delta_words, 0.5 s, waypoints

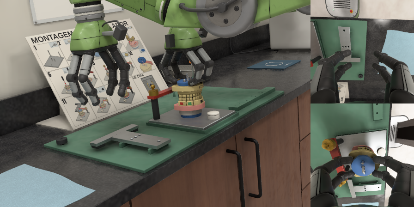R 54 224 1019, 0 100 0, 68 0 -73, 40, tips 19 -26 130, 18 30 130, -18 30 130, -18 -26 130. L -132 178 820, 0 100 0, -66 0 -75, 53, tips 18 35 146, 18 -35 147, -18 -35 147, -18 35 147. Base. Camera 327, -3 25 97, 99 13 0

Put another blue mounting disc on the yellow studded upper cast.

R left 2 up 1 away 2 tipaway 0 open 3t500498500i500502501m500502501r500498500 L right 0 open 1t500499500i500500500m500500500r500500500 B500500500
